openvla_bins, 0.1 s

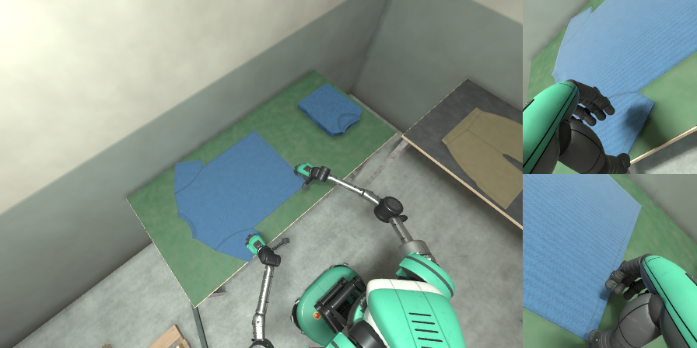R 227 20 1404, 4 41 91, -65 -68 34, 57, tips 15 10 124, 21 82 126, 4 82 125, -12 81 122, -28 82 109. L -11 348 1221, 3 42 91, 64 69 -34, 54, tips 15 -13 124, 21 -82 125, 4 -82 125, -12 -81 122, -27 -83 110. Base. Camera 1366, -4 -42 -91

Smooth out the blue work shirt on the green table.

127 129 131 128 128 128 131 128 129 128 128 128 128 128 128 128 128 128 128 128 128 128 120 132 137 128 128 128 124 128 128 128 128 128 128 128 128 128 128 128 128 128 128 128 128 128 128
